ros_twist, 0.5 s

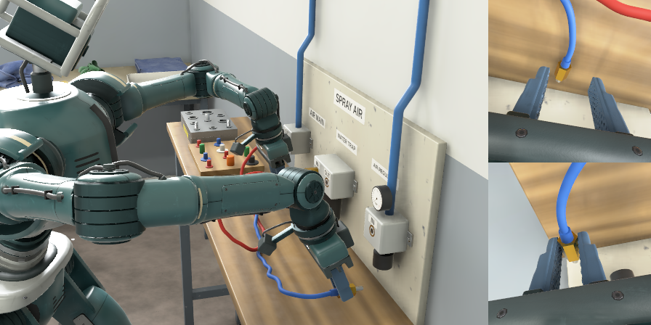R 604 -181 964, 36 14 -92, -36 93 -1, 20. L 469 255 960, 23 12 -97, -40 92 2, 45. Base. Camera 558 -1040 1528, -13 92 -37, 99 13 -1

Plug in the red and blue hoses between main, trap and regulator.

right_twist: {linear: {x: 0.000, y: 0.000, z: 0.000}, angular: {x: 0.00, y: 0.00, z: 0.00}}
right_gripper: {position: 0.000}
left_twist: {linear: {x: 0.031, y: 0.007, z: -0.008}, angular: {x: -0.03, y: 0.00, z: -0.12}}
left_gripper: {position: 0.045}
cmd_vel: {linear: {x: 0.000, y: 0.000}, angular: {z: 0.000}}
